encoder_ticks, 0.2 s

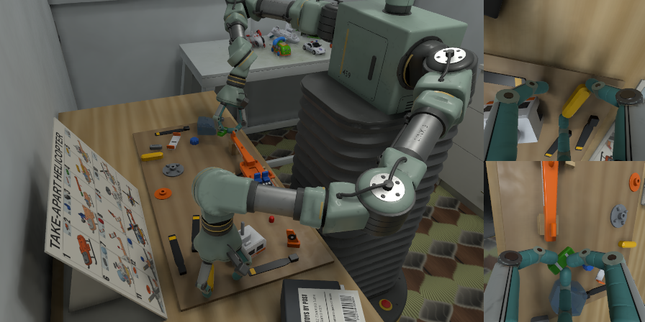R joints 95 64 -122 138 -148 62 -83, 403 -234 63, 37 24 -90, 85 -48 22, 17, tips 0 -19 133, 11 6 131, -15 10 133. L joints 69 35 -72 73 -143 109 41, 586 266 25, 0 0 -100, 75 66 0, 69, tips 0 46 147, 32 -18 145, -39 -24 146. Torso joints 356. Base. Camera 734 745 686, -31 -75 -58, -93 37 2
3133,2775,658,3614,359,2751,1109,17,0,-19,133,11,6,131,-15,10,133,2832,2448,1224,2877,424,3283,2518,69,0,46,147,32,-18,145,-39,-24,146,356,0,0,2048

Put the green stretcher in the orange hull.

3205,2734,685,3639,478,2757,1028,3,0,-16,132,11,6,131,-11,6,130,2832,2447,1224,2875,424,3282,2517,54,0,41,145,31,-18,145,-34,-17,145,356,0,0,2048
